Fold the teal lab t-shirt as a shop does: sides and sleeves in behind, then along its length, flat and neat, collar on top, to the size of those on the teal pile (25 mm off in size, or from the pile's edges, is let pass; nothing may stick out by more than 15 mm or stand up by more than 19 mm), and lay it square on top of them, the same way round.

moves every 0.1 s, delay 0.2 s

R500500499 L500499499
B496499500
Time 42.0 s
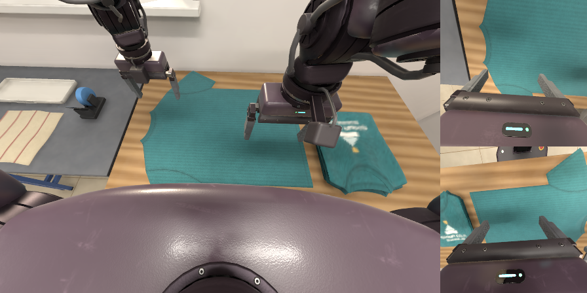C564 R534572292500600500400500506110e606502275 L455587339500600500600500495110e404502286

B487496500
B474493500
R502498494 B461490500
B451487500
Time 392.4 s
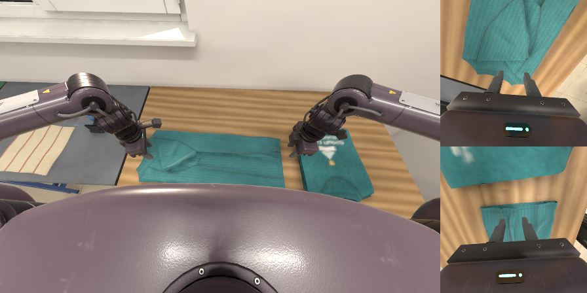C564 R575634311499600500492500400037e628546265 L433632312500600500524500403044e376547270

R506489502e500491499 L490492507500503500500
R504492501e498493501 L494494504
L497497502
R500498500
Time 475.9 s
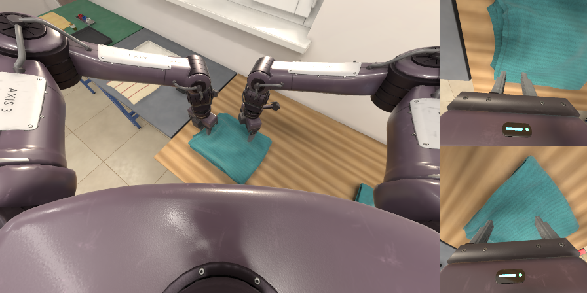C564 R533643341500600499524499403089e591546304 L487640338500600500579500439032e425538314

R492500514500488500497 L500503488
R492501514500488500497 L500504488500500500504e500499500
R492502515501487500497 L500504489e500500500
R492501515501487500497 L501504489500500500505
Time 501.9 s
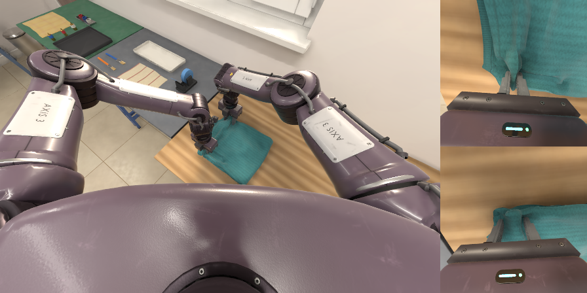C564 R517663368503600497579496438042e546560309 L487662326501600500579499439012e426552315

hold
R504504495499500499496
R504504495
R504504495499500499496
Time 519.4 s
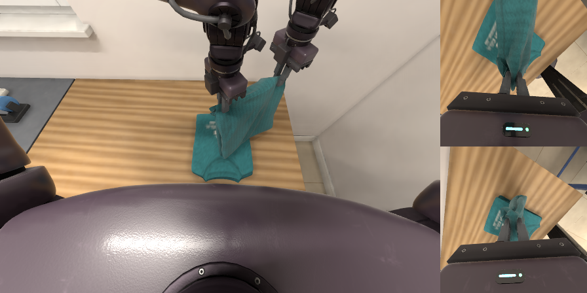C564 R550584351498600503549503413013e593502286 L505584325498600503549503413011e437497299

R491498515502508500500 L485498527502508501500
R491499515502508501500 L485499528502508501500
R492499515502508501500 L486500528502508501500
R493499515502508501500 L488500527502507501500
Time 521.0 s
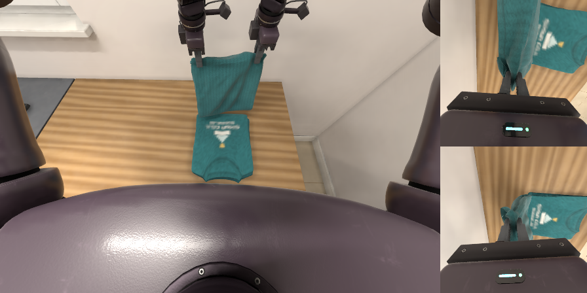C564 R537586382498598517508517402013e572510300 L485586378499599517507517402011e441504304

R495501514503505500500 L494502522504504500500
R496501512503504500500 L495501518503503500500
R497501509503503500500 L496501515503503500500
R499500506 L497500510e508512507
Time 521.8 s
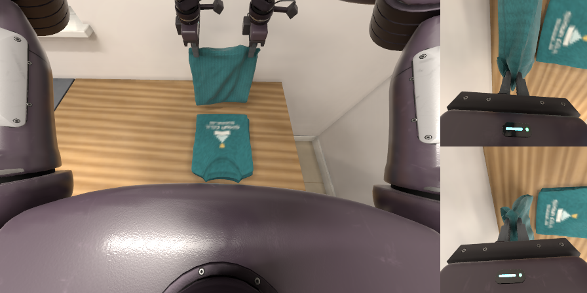C564 R534587392501597524498524403013e561515304 L482587394501597524498524403011e446513309

hold
hold
R501499497
R502499496 L500499498
hold
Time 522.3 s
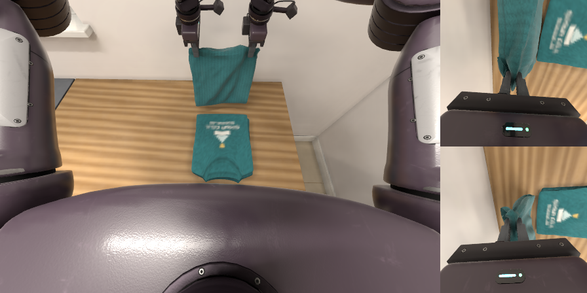C564 R533587393501597524498524403013e561515304 L482587394500597524497524403011e446513309

R502499497 L500499497
hold
hold
hold
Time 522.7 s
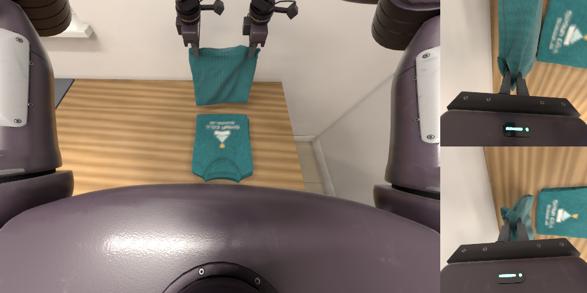C564 R534587392501597524498525403013e562515304 L482587394500597524497524403011e446513309

hold
hold
hold
hold
hold
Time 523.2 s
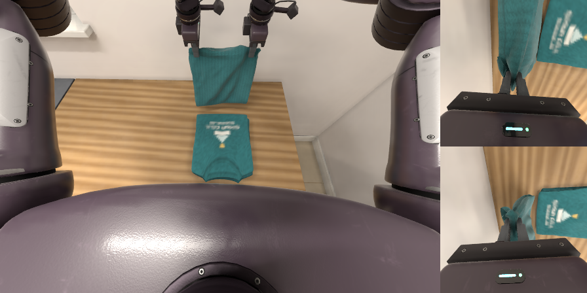C564 R534587392501597524498524403013e562515304 L482587394500597524498524403011e446513309

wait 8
R501502498500501501500 L500501498500500499500
R501505499 L500504499
R501507500 L500507500
R501509501 L501509501
R501512500 L501511500
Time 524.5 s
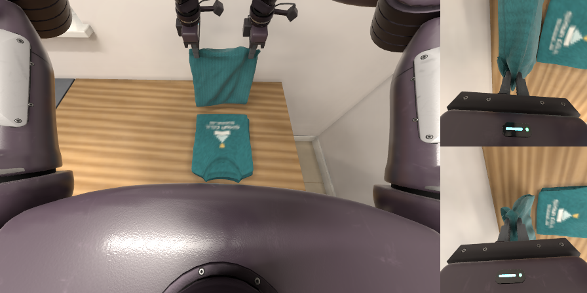C564 R534589393500597524497524403013e563516305 L482589394501597524498524403011e445513310

R501513499 L501513500
R502513499 L501514499
R502514499 L500514498
R501514497 L500514497
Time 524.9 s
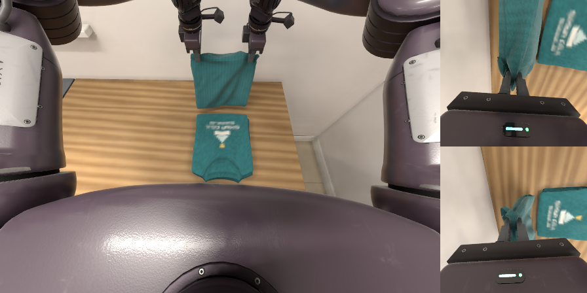C564 R534594394500597524497524403013e563519306 L483594395501597524498524403011e446516311

R500513494 L500513494e498513505
R500512486 L499511487
R500510480 L499509480
R500506477 L500506477
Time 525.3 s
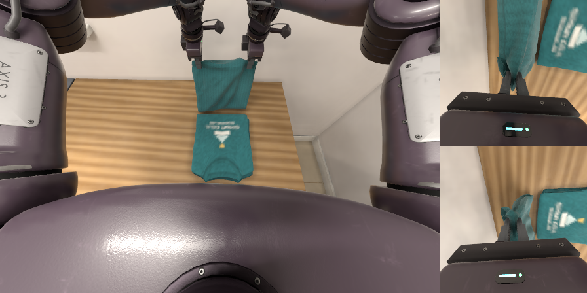C564 R534601392500597524497524403013e564521306 L483601394501597524498524403011e444520312

R500504476 L500504477
R500503477 L499503477
R499502478 L499503477
R499502478 L499503478
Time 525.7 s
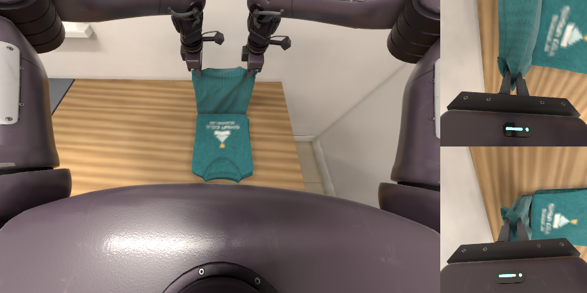C564 R534604383500597525497525403013e574520305 L483604385501597524498525403011e436519312

R500502478 L500502478
R500503478 L500503478
R500504478 L499504479
R500506479 L500506479
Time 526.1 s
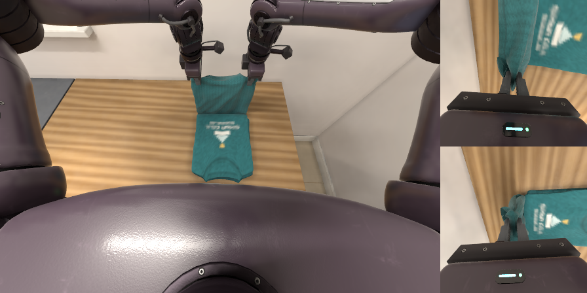C564 R534605374500597525497525403013e581519302 L482605375501597524498524403011e429518310

R499507480 L500507480
R499509480e504501498 L499509480e495501499
R500511480499500500500 L499510480
R500511481 L500511481
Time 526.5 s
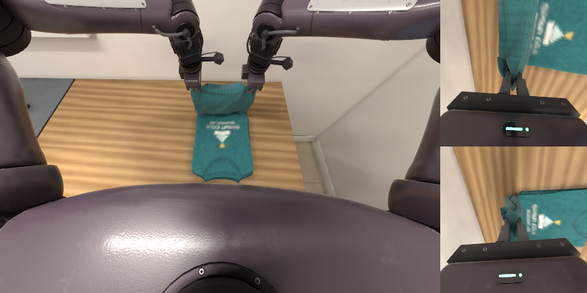C564 R533609366500597525497525403013e586519301 L482609367501597524498524403011e424519309

R500511481 L500512481
R499511482 L500511481
R499511482 L499511482
R500512482 L499512482
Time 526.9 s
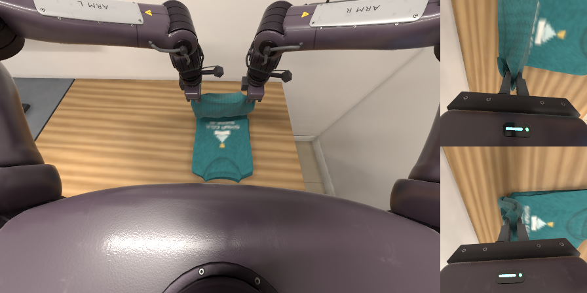C564 R533614358500597524498524403013e589520300 L482614359501597524498524403011e421520308

R500512482 L500513482499500500500
R500513483499501500500 L500513483
R500514483 L500513484499500500500
R500514483499500500500 L500514484e501504502
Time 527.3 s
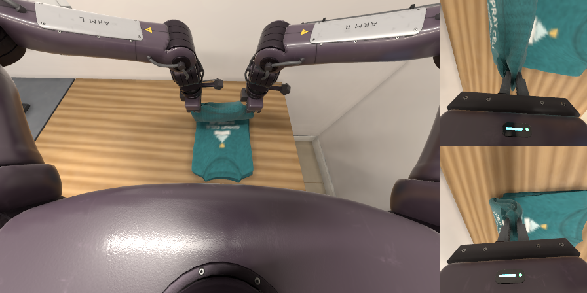C564 R533619350500597524497524403013e591522299 L482619352501597524498524403011e419522308

R500513484498500500500 L500514483499500500500
R500514484 L500513484498501500500
R499515484499500500500e499505502 L499514484
R499514484 L499515484499500500500
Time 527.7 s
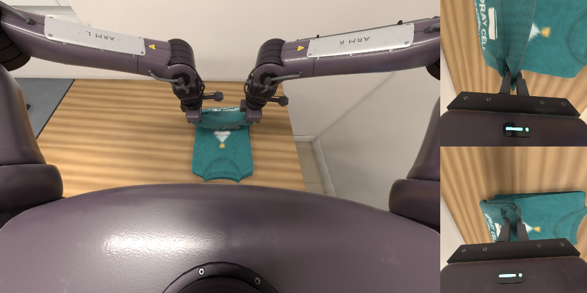C564 R533626344501598521497521402013e593525300 L482626345501598522498522402011e418524309

R499513485499500500500 L499514484
R500514485 L500514486499500500500
R500514486498500501500 L500514486498500500500
R500513487 L500513487
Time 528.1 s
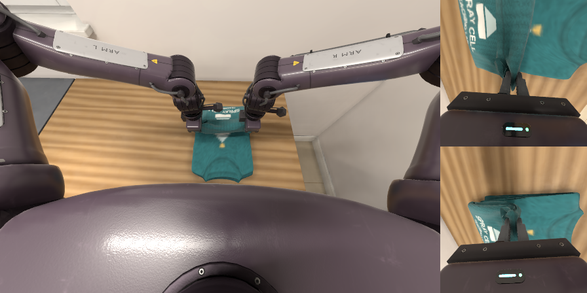C564 R532632337501598520497520402013e593527301 L481632339501598521498521402011e418528309

R500512488499501500500 L500512488
R500511489 L500511489499501500500
R500510489499500500500 L500510489e506504503
R500508491 L500508491499500501500
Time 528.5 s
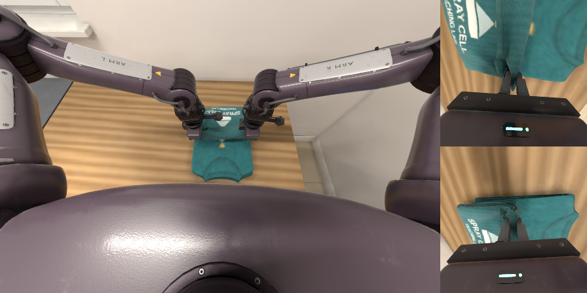C564 R532638332500598518497518402013e593531301 L481639334501598519498519402011e418531310

R500506493 L500506493
R500505495 L500504495
R500503496499500500500 L500503496
hold
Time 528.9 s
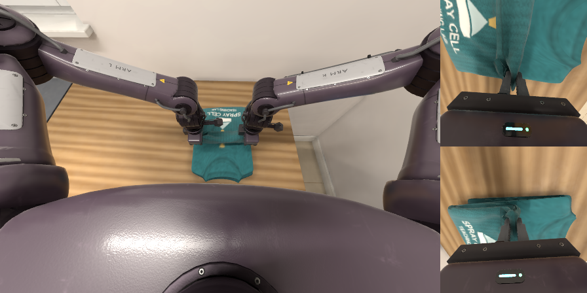C564 R532642329500598518497518402013e593534302 L481642331501598518498518402011e419533311

hold
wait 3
R500499500 L500499500
hold
hold
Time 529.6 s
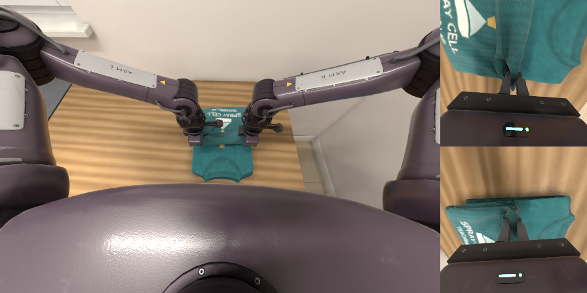C564 R532643329500599517498517401013e593534302 L481643330501598518498518402011e419534311

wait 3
R500500498501501500500 L499501498
R501502497502501499500 L499502496500501500500
R501503495 L499503494501501500500
R500504493502500500500 L499503493502500500500
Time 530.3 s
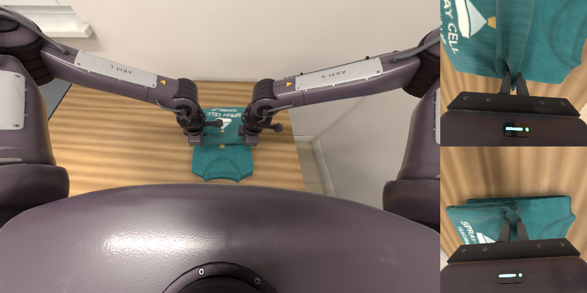C564 R532643329500598518497518402013e593534302 L481643330501598518498518402011e419534311

R500504492 L499504492502500500500
R500505491502501500500e499501501 L500505492502500500500
R500505491503501500500 L500505492503500500500
R500505492504500500500 L500505492503500500500
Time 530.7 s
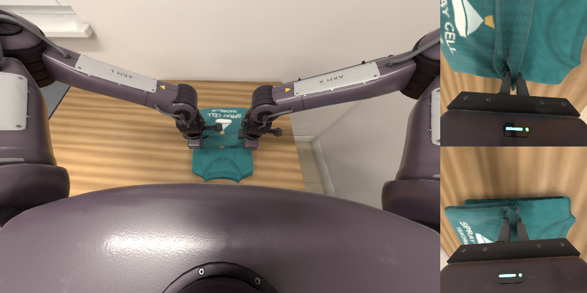C564 R532645327501598520497520402013e593535302 L481645328501598520497520402011e419535311

R500505492503500500500 L500505491503500500500
R500505492503500500500 L500505492503500500500
R500505492504500500500 L500505492504500500500
R500505491504501500500 L499505491504500500500
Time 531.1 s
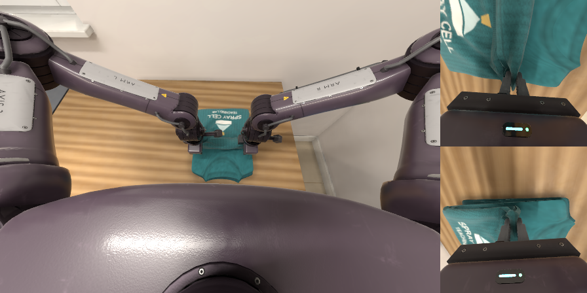C564 R532648324501597525497525403013e592537303 L481648325501597524498524403011e420537312

R500505491504501500500 L499505491504501500500
R500505492504500500500 L500505492504501501500
R500505492504500500500 L500505492504500501500
R501505492504500500500e500511501 L500505492504500500500e500511501
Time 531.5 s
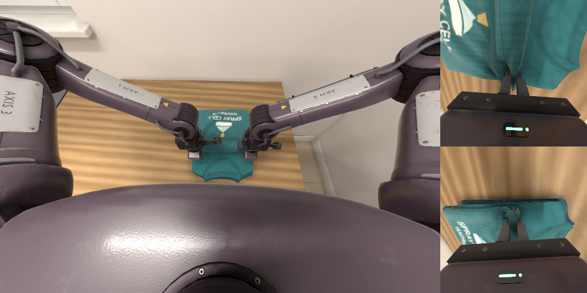C564 R532650320501595531497531405013e591539304 L481650322502595531497531405011e420539313

R501504493e503513500 L500504493503500500500e496513500
R500503494501501500500e503511499 L499503495e496510499
Re502508500 L499503496e498505499
R501502496 Le499503500
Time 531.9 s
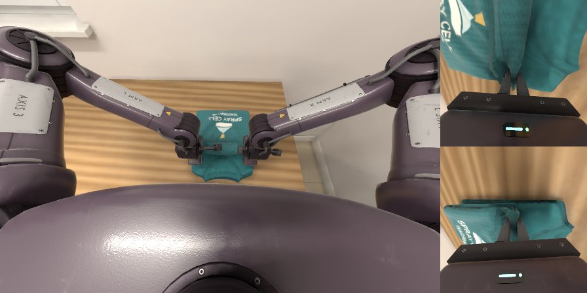C564 R532652318501593537497537407014e591543304 L481651320502593537497537407011e421543313

hold
L500502497499500500500
hold
hold
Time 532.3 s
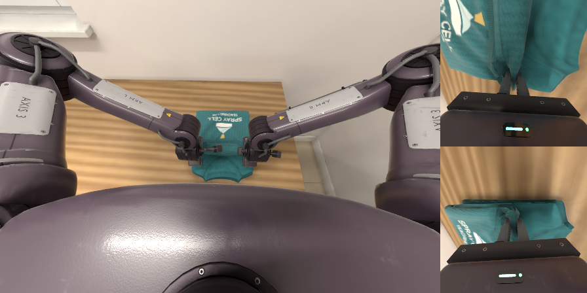C564 R532652318501592539496539408014e592544304 L481652319502593538497538407012e421545313

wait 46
R501501497499500499510 L499501498499500501510
R501500497499500499520 L499500498499500501522
R500499497 L500499497
R500499498499500500520 L500499497498500500525
